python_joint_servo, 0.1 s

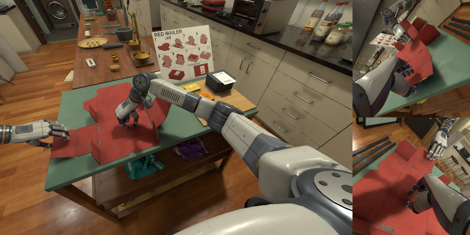R joints 62 19 -58 73 84 -76 -47, 590 -13 796, 1 0 -100, 0 100 0, 5, tips 15 30 123, 16 56 122, 6 43 71, -9 40 63, -21 39 56. L joints 53 49 -46 75 110 -71 -77, 606 261 811, 19 -22 -96, -9 97 -24, 36, tips 15 -21 124, 21 -73 125, 4 -73 125, -12 -74 122, -28 -75 109. Torso joints 576. Base. Camera 121 -34 1288, 63 -28 -72, -40 -91 0
right.servo_j([1.091, 0.332, -1.008, 1.282, 1.472, -1.328, -0.818])
right.gripper.move(0.005)
right.move_thumb(0.015, 0.030, 0.123)
right.move_index(0.016, 0.056, 0.122)
right.move_middle(0.006, 0.043, 0.071)
right.move_ring(-0.009, 0.040, 0.063)
right.move_little(-0.021, 0.039, 0.056)
left.servo_j([0.918, 0.863, -0.803, 1.314, 1.915, -1.240, -1.349])
left.gripper.move(0.036)
left.move_thumb(0.015, -0.021, 0.124)
left.move_index(0.021, -0.073, 0.125)
left.move_middle(0.004, -0.073, 0.125)
left.move_ring(-0.012, -0.074, 0.122)
left.move_little(-0.028, -0.075, 0.109)
torso.move(0.576)
base.move(0.000, 0.000, 0.000)

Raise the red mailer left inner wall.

right.servo_j([1.078, 0.327, -1.010, 1.267, 1.474, -1.316, -0.834])
right.gripper.move(0.014)
right.move_thumb(0.015, 0.026, 0.125)
right.move_index(0.015, 0.066, 0.125)
right.move_middle(0.006, 0.043, 0.074)
right.move_ring(-0.009, 0.040, 0.066)
right.move_little(-0.021, 0.039, 0.059)
left.servo_j([0.922, 0.857, -0.805, 1.304, 1.914, -1.243, -1.351])
left.gripper.move(0.035)
left.move_thumb(0.015, -0.023, 0.124)
left.move_index(0.021, -0.072, 0.125)
left.move_middle(0.004, -0.072, 0.125)
left.move_ring(-0.012, -0.072, 0.122)
